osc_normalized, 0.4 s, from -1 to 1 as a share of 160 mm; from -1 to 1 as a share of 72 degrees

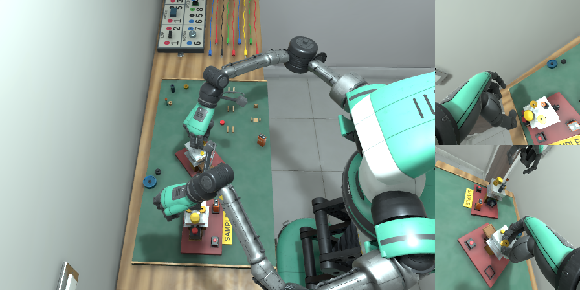R 554 -183 144, 0 0 -100, 51 86 1, 10, tips 14 33 124, 23 59 125, 6 58 124, -10 43 56, -22 42 51. L 606 80 213, 0 0 -100, -100 0 0, 38, tips 15 -10 114, 15 -83 115, 6 -43 74, -10 -41 66, -22 -39 60. Base. Camera 488 522 1157, 2 -57 -82, -100 -2 0

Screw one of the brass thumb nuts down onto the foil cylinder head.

[0.000, 0.000, 0.000, 0.000, 0.000, 0.000, 0.75, -0.068, -0.197, 0.083, 0.018, 0.114, 0.045, 0.002, 0.085, 0.037, 0.000, 0.000, 0.000, 0.000, 0.000, 0.000, 0.000, 0.000, 0.000, 0.000, 0.000, 0.000, 0.21, 0.000, 0.000, 0.000, 0.000, 0.000, 0.000, 0.000, 0.000, 0.000, 0.000, 0.000, 0.000, 0.000, 0.000, 0.000, 0.000, 0.000, 0.000]
